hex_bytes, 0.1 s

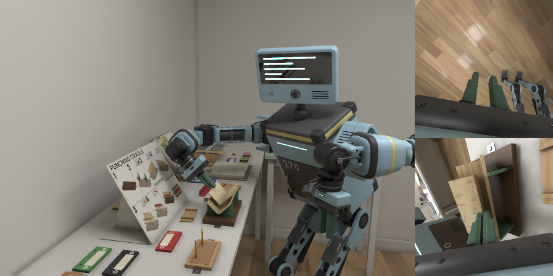R 15 448 1281, 69 71 -16, -69 71 16, 2. L 318 423 839, 0 100 1, -37 0 93, 20. Base. Camera 562, 0 19 98, 100 1 0

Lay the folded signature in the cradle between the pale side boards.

7FF82C82D800800800FFF800800800800800800D0D800800800
